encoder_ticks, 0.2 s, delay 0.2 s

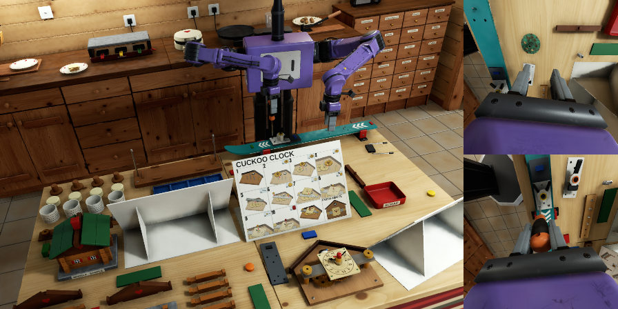R joints 123 39 72 122 85 94 -52, 367 -83 229, 1 2 -100, 98 20 2, 33. L joints 118 31 62 90 -37 -95 -12, 526 139 210, -1 0 -100, 100 0 -1, 42. Torso joints 740. Base. Camera 1932 -328 1078, -82 2 -57, 7 100 -6
3445,2487,2864,3439,3019,3116,1453,33,3386,2406,2758,3067,1630,965,1915,42,740,0,0,2048

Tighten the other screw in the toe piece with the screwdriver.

3431,2481,2877,3444,2992,3137,2199,0,3385,2405,2758,3065,1630,965,1914,42,740,0,0,2048
